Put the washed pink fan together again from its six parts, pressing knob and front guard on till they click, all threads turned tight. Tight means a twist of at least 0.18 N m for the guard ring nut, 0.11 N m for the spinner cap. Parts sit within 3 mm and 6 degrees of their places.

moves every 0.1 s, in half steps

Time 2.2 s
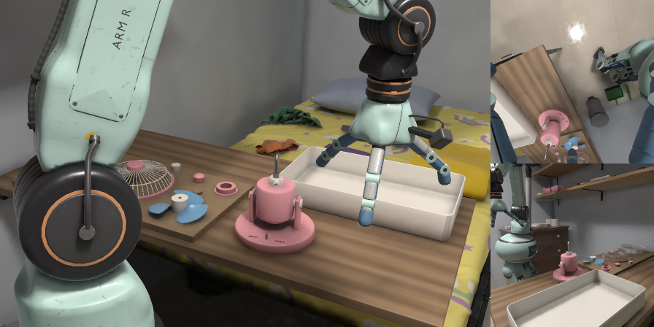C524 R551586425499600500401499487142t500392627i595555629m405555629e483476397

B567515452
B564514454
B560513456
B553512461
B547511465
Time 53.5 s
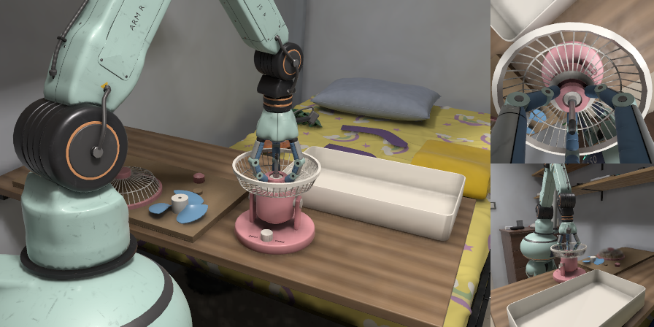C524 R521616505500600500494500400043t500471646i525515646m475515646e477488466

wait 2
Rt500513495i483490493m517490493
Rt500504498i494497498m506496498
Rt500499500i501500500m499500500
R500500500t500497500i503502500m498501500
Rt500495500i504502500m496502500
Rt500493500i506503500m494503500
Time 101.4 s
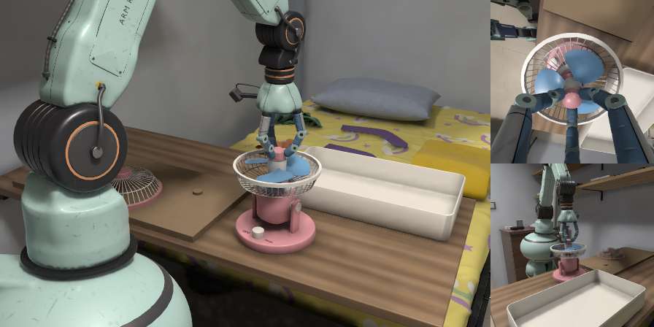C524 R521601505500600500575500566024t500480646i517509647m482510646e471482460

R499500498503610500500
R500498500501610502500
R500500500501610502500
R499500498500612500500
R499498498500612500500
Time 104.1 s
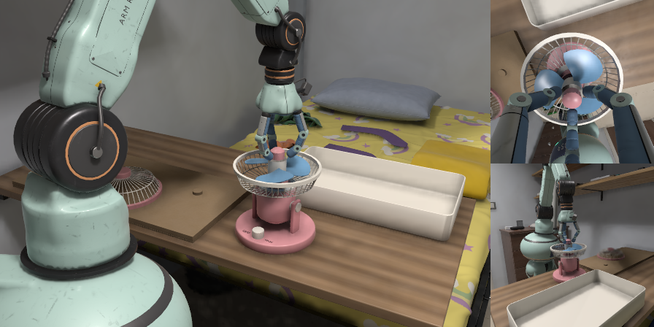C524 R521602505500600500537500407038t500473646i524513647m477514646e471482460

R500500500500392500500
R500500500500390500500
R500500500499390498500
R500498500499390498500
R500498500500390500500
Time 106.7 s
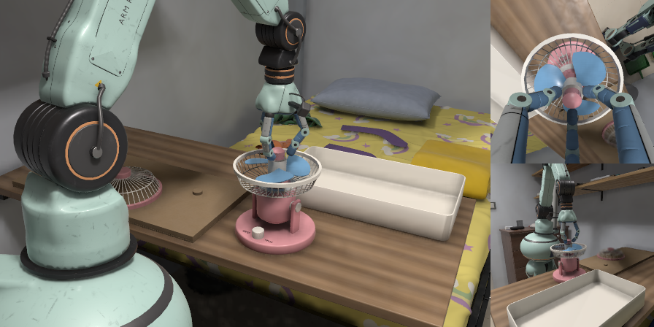C524 R521601505500600500400500503037t500474646i523513647m477513646e471482460

Rt500505500i495498500m504498500
Rt500505500i495497500m504498500
Rt500502500i496497500m504498500
Rt500501500i499499500m500499500
Rt500505497i493496496m506496497
R500500500t500511495i487493493m512493494
Rt500514493i483490490m516491491
Rt500513494i484491491
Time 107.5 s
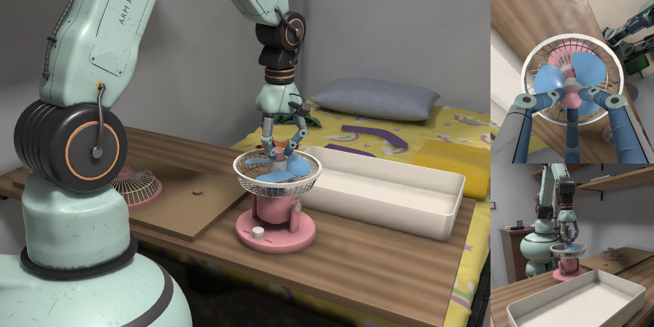C524 R521602505500600500400500503024t500480646i517510646m482511646e471482460

R500498500500516500500m515491492
R500498500500548500500
R500498500500578500500
R500498500501598502500
R500498500501606502500
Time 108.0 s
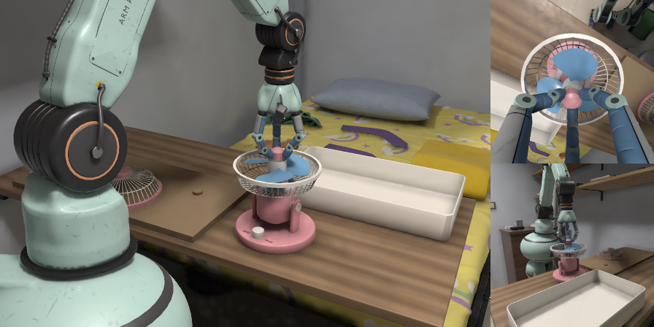C524 R521602505500600500421500561024t500480646i517510646m482511646e471482460

R500498500500612500500
R500498500500610500500
R500498500501612502500
R500498500501612502500
R502498499500610500500
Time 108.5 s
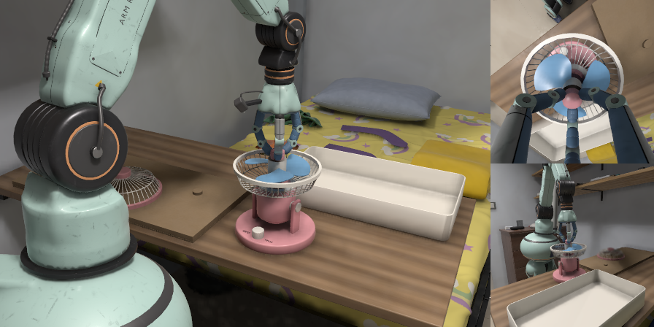C524 R521602505500600500512500599024t500480646i517510646m483511646e471482460

R502498499500612500500
R500498500503612500500
R502498499503612500500
R502498499501610502500
R500498500501610502500t500512495m514490492
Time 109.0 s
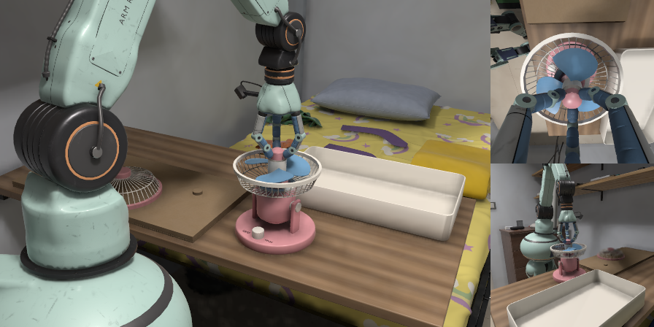C524 R521602505500600500592500540024t500480646i517510646m483511646e471482460

R500498500500610500500
R500498497500610500500
R499500498501612502500
R499500498501610502500
R499498498501610502500
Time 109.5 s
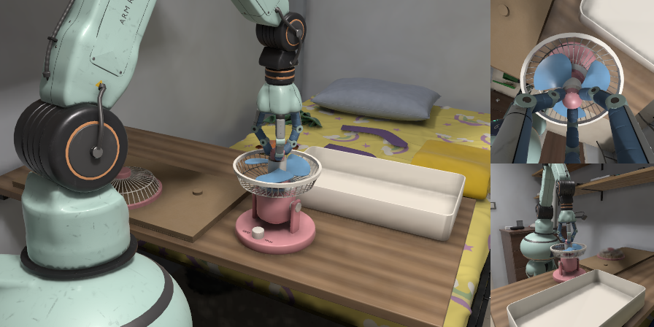C524 R521602505500600500581500442024t500480646i517510646m483511646e471482460

R499498498500612500500
R499500498500612500500
R499500498500604500500
R499498498500590500500
R500498500500564500500
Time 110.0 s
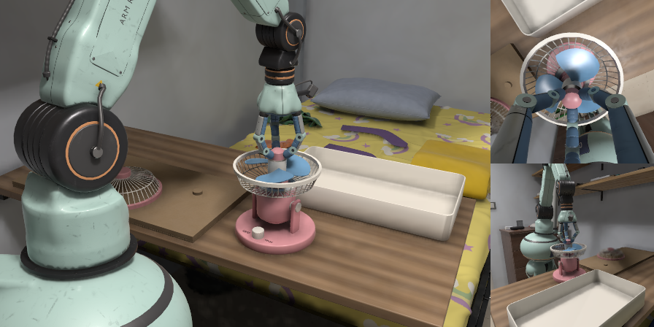C524 R521602505500600500503500400024t500480646i517509646m483510646e471482460

R500498500500530500500m513490493
hold
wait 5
R499496498
hold
hold
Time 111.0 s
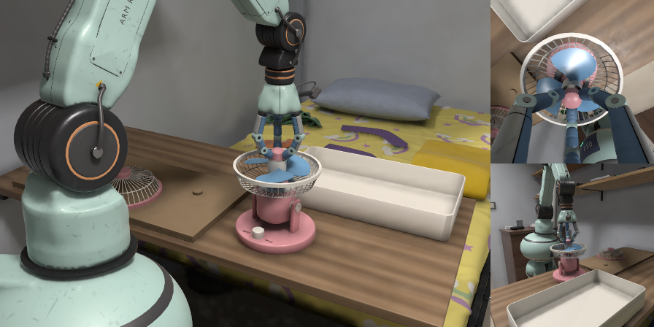C524 R521602505500600500495500400024t500479646i517510646m482510646e471482460

Rt500510496i488494494m510493495
Rt500503499i496498499m504498499
Rt500499500i501501500m499501500
Rt500497500i503502500m497502500
Rt500496499i504502499m496502499
R500500500m497502500
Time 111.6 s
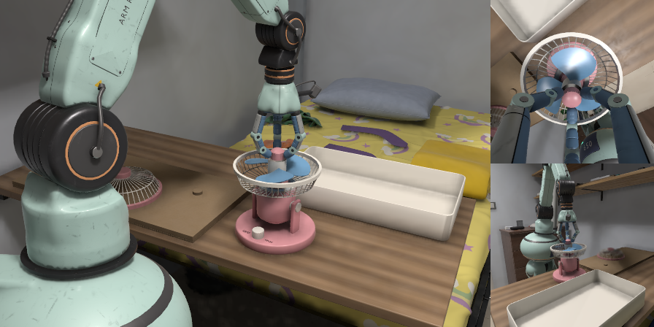C524 R521601505500600500495500400032t500475646i520512646m479512646e471482460

Rt500498500i503502500m498501500
Rm499501501
R500500500500496500500t500499501m499501501
R500500500500468500500t500499500
R500500500500436500500
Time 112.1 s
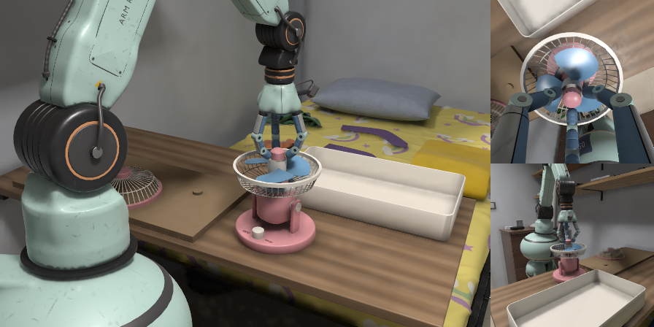C524 R521602505500600500511500401037t500473647i523513646m477513647e471482460

R500500500500410500500
R500500500500396500500
R500500500500392500500
R500500500499388498500
R500500500499388498500
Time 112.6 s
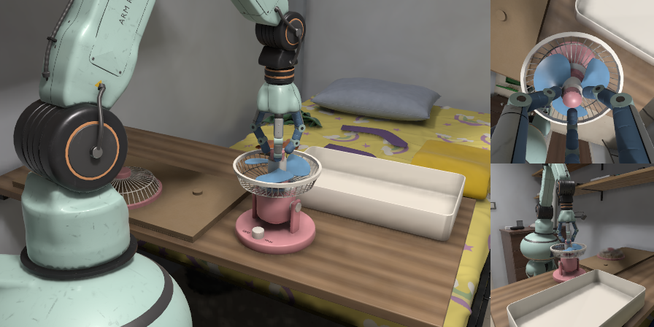C524 R521602505500600500589500454037t500473646i523513646m477513647e471482460

R500500500500388500500
R500500500500388500500
R500500500499390498500
R500498500499388498500
R500498500500388500500
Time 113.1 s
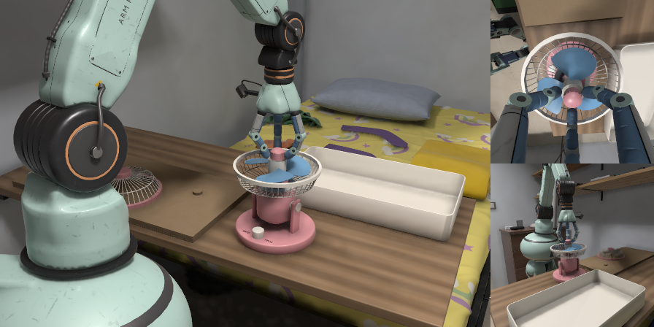C524 R521601505500600500585500553037t500473646i523513646m477513647e471482460

R500500500500388500500
R500500500499390498500
R500500500499388498500
R500500500497390500500
R500500500497388500500
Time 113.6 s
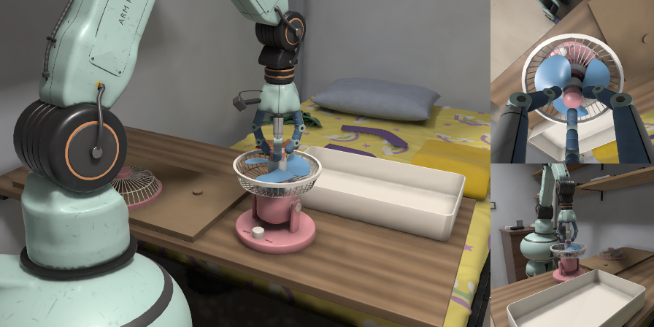C524 R521601505500600500497500600037t500473646i523513646m477513647e471482460

R500500500499390498500
R500500500500390500500
R500500500500390500500
R500500500499388498500
R500500500499390498500
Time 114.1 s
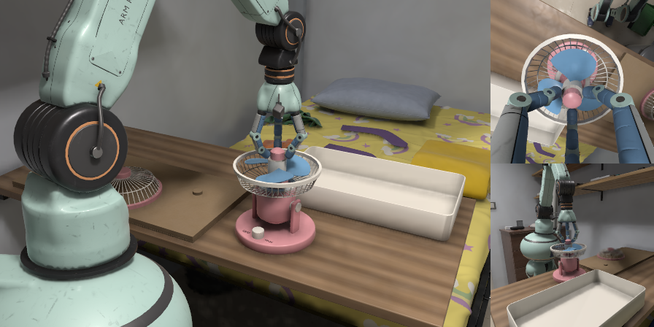C524 R521601505500600500413500549037t500473646i523513646m477513647e471482460

R500500500500404500500
R500500500500420500500
R500500500500456500500
R500500500500484500500
hold
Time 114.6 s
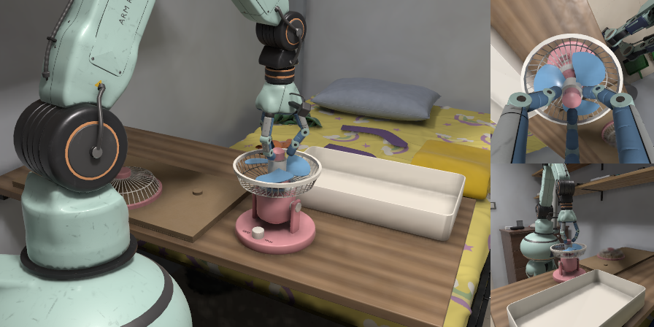C524 R521601505500600500400500503037t500473646i523513646m477513647e471482460

Rt500504500i496498500m505497500
hold
Rt500504500m505497500
Rt500504500i496498500m502499500
Rt500504500i496498500m500500499
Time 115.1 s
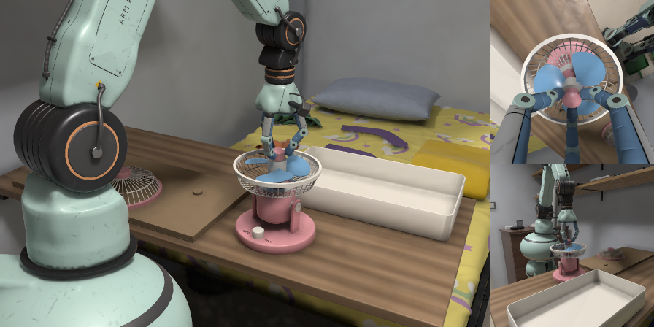C524 R521601505500600500400500503028t500478647i518511646m481511647e471482460

Rt500499500i496498500
Rt500503498i497498498m506496497
Rt500508497i492494495m513493495
R501500502500506500500t500510496i490494494m514492494
R500498500500532500500
R500498500500564500500i489494495
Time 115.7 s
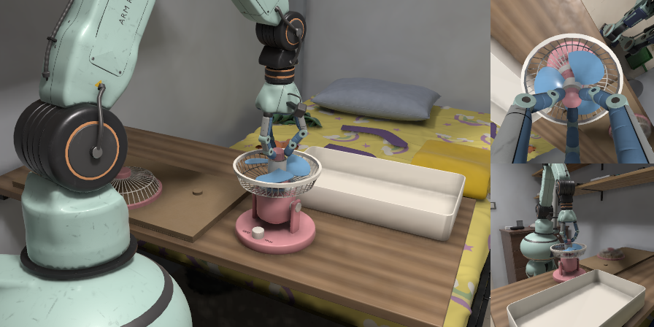C524 R521601505500600500402500519025t500479646i517510646m482511646e471482460

R500500500500590500500
R500500500500604500500t500509496i488494494m513491494
R500500500500608500500t500511496i486493493m514490493
R502500499501610502500t500512495i485492492m516489492
R502500499501612502500i484492492
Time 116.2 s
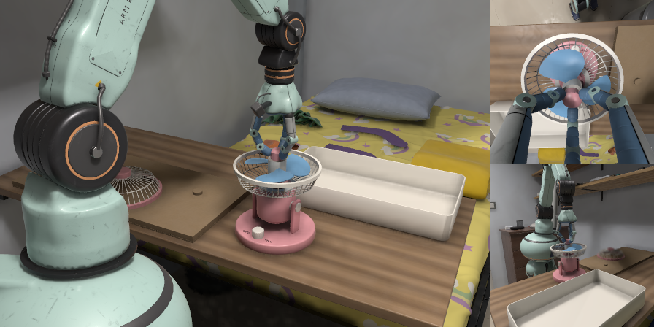C524 R521602505500600500462500592024t500480646i517510646m483511646e471482460

R500500500500612500500
R500500500500610500500
R502500499501612502500
R500500497501612502500
R499500498500612500500m515488492
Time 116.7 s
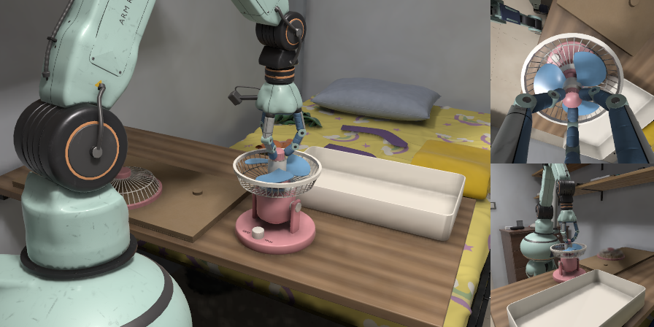C524 R521602505500600500559500580024t500480646i517510646m483511646e471482460

R499500498500614500500
R500502497503612500500
R500502497503610500500
R499500498501610502500
R499502498500612503500
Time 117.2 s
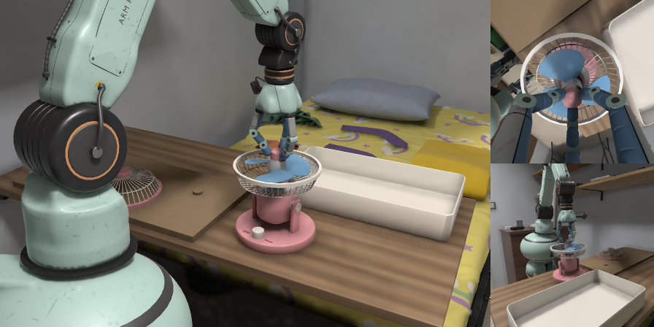C524 R521602505500600500599500489024t500480646i517510646m483511647e471482460

R499502498501610502500
R499502498500610500500
R499502498500610500500
R499502498501610502500
R499502498501610502500i483494492m513487492
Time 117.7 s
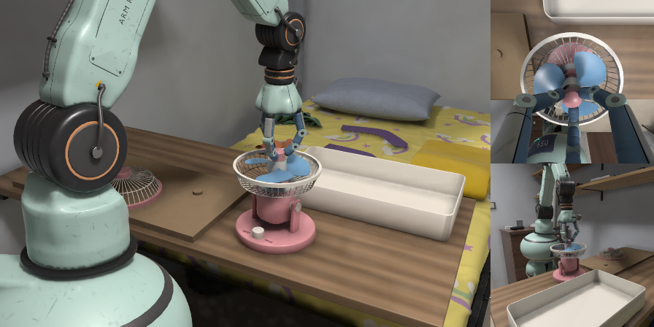C524 R521602505500600500543500410024t500479646i519508646m485512646e471482460

R500502500501598502500
R500502500500582500500i481497491m510485492
R500502500500548500500i480499491m510484492
R500502500500518500500i480501492m508482492
Ri479502492m507480492
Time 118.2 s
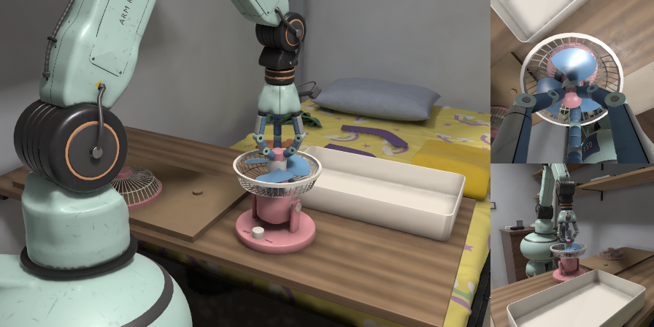C524 R521602505500600500495500400024t500479646i519505645m486514646e471482460

hold
R500502500500502500500t501513494i479503492m507478492
R500502500500510500500
R500500500500518500500t501513494i479505492
R498500501500516500500
hold
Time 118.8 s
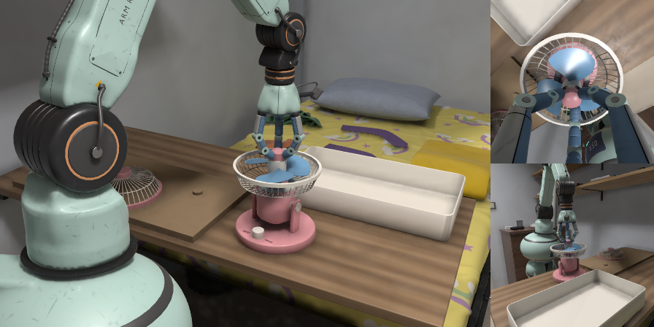C524 R521602505500600500488500401024t500479646i518508645m486514646e471482460

hold
Rt501510496i486497494m508486494
Rt500503499i495500499m502495499
Rt500499500i501500500m499500500
Rt500497500i502502500m497501500
R500502500t500495500i503503500m495501500
Rt500494500i504505500m491501500
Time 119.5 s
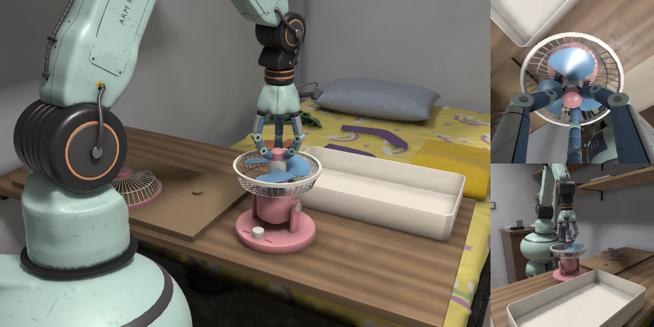C524 R521602505500600500486500401032t500475646i521510646m483516646e471482460

Rt500497500m492499500
hold
R500496500
R500482500m499499500
R498468501
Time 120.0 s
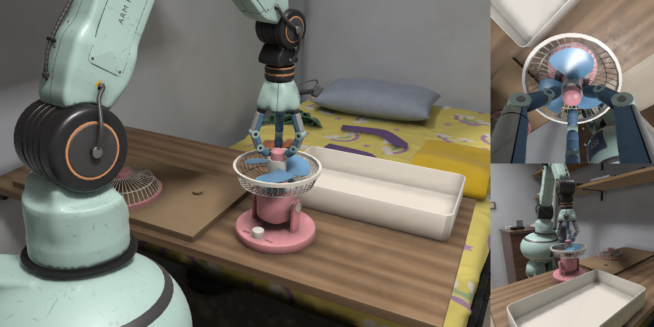C524 R521599505500600500486500401039t500473646i524513646m476514646e471482460

R491458502
R483458507500498500500
R462468517500494500500
R440482526500490500500
R423496533498486501500
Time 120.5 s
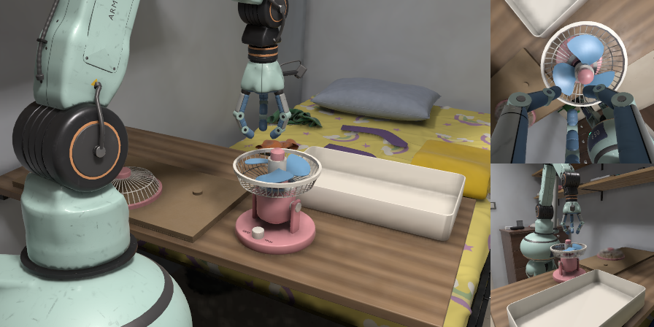C524 R511591509501600500492500400039t500473646i524513646m476514646e464478456

R414506541500484500500
R408518544500484500500
R409522542501484502500
R407526542500482503500
R408530544501482502500
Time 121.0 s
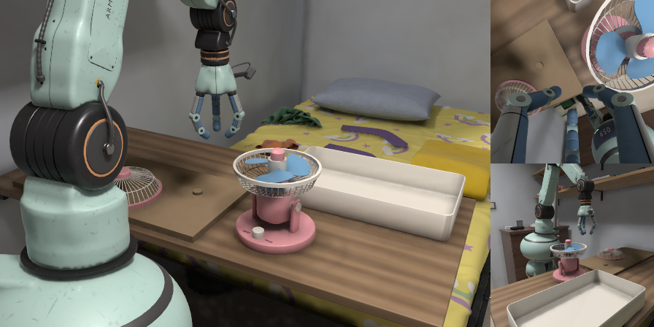C524 R486597521501600500508500400039t500473646i524513646m476514646e456478460

R411532541501482502500
R411534541501482502500
R411534541501482502500
R411536541501482502500
R412538540501482502500
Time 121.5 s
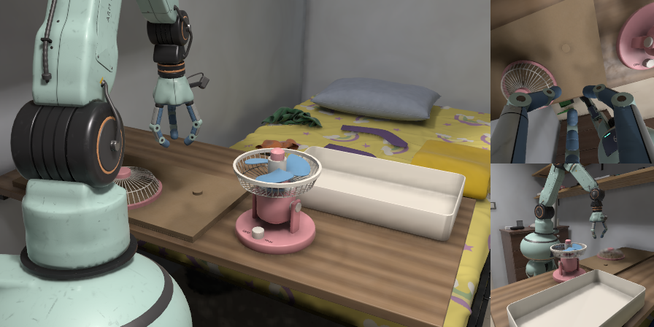C524 R462606532501600500525500403039t500473646i524513646m476514646e450482469

R414540541501484502500
R415540540498484501500
R415542540501482502500
R415544537501482502500
R420544536501484502500
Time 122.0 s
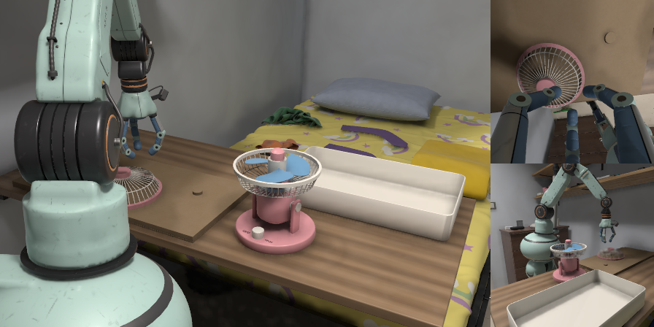C524 R439618542501600500540500408039t500473646i524513646m476514646e442490481

R426546533501484502500
R442540527501488502500t500493500i506504500m494503500
R459532520501490502500t500490500i508506500m492505500
R475524511
R490514504500498500500
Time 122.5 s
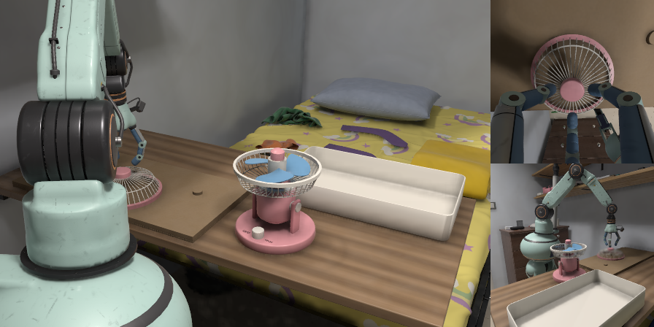C524 R427627548500600500548500412057t500463647i531518646m469518646e436498490

hold
R500500500
hold
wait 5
R502514499
R503526497
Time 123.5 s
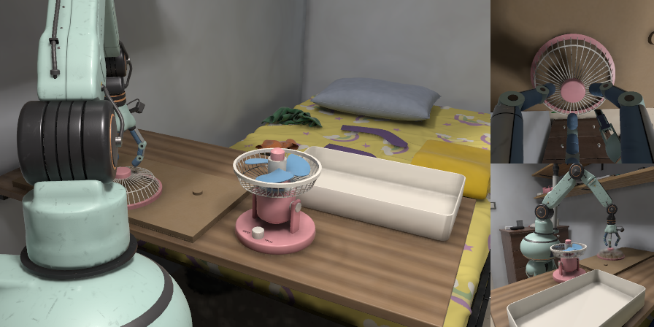C524 R427628548500600500548500412059t500463646i532519646m468519646e435499491

R503530500
R501524502
R500514500
hold
hold
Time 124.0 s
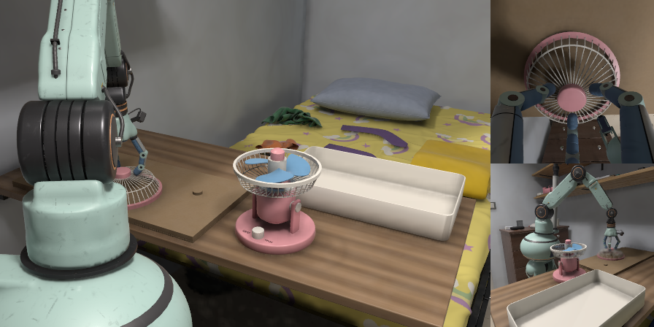C524 R427633548500600500548500412059t500463646i532519646m468519646e435502493

R500500500t500505500i497498500m503498500
hold
Rt500505500m503498500
Rt500505500i497498500m503498500
Rt500505500i497498500m503498500
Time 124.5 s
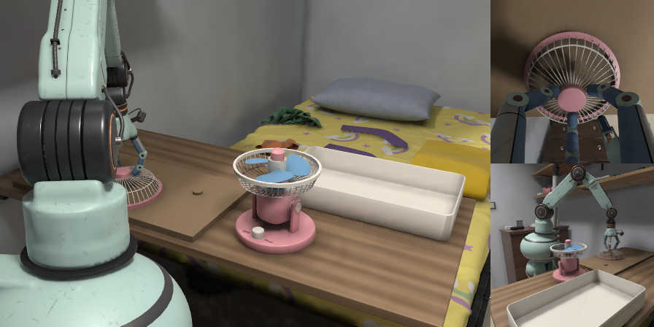C524 R427633548500600500548500412048t500470646i528517646m472516646e435502493

Rt500505500m503498500
Rt500505500i497498500m503498500
Rt500505500i497498501m503498501
Rt500499500i497498501m503498501
Rt500504499i496498499m504497499
Rt500512495i487492494m514492494
Rt500519491i478488488m522488488
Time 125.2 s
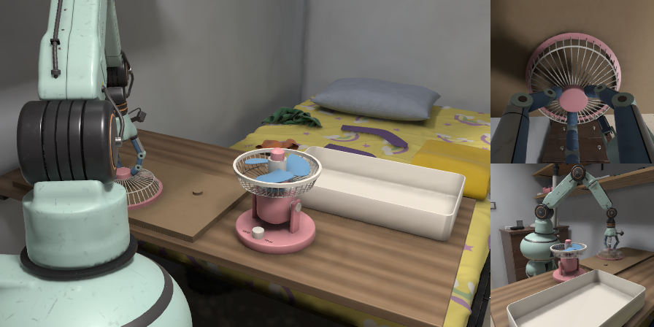C524 R427633548500600500548500412039t500475646i525514646m476514646e435502493

R500500500t500520491i477487488m523487488
R500490500
R500478500t500518492
R500474500
R499476498
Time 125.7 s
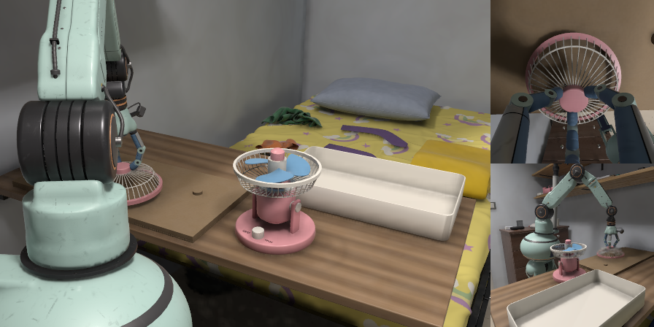C524 R427629548500600500548500412038t500476646i524514646m476514646e435500491

R500484500
R500494500
hold
hold
R512490495
R526476488
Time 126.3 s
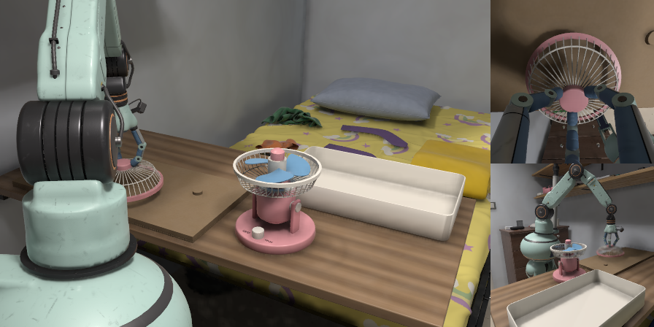C524 R429626547500600500548500412038t500476646i524514646m476514646e436498490

R542462481
R555452475
R564446470
R570440468
R574438467
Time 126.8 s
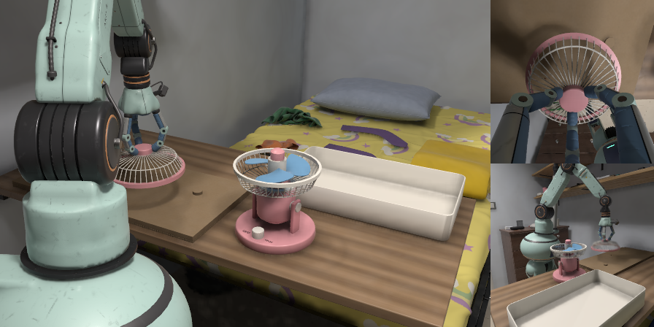C524 R445612540500600500548500412038t500476646i524514646m476514646e443488479

R576440465
R577442464
R576444465
R577446464
R580446464
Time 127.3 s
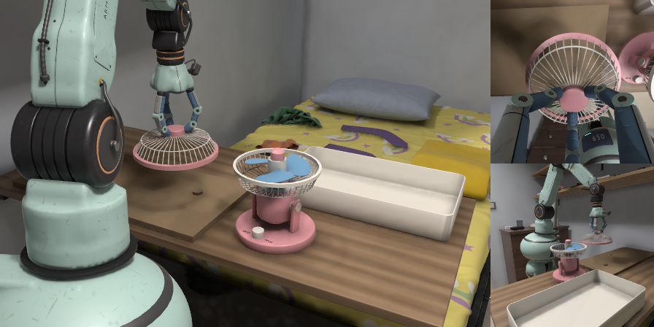C524 R466597530499600501548501412038t500476646i524514646m476514646e450480465

R579448465
R580448464i478486488
R582452463
R585456463
R585458463
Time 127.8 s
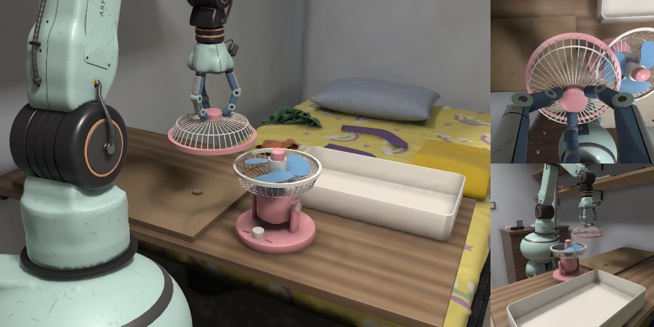C524 R488584520499600501548501412038t500476646i525514646m476514646e453475454

R588460460
R588466460
R588474460
R586482462
R583494464
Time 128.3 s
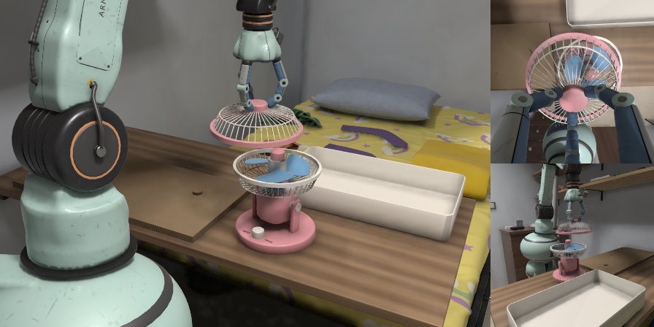C524 R512576509499600501548501412038t500476646i525514646m476514646e458475451

R566512472
R548528479
R528540489
R510548496
R502542499499498498500
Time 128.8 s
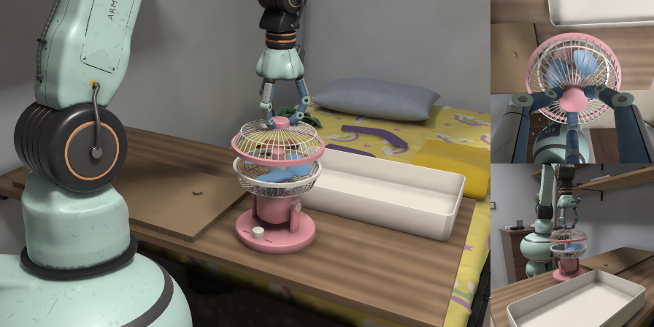C524 R521586505499600500548501412038t500476646i525514646m476514646e465478454

R499530498
R498514501
hold
R500500500
hold
R500500500
R500510500
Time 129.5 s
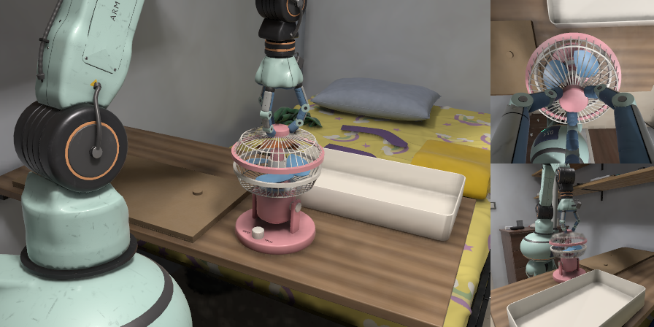C524 R521589505500600500549500413038t500476646i525514646m476514646e466479456

R500522500
R501524502
R498520501
R500520500
R500522500
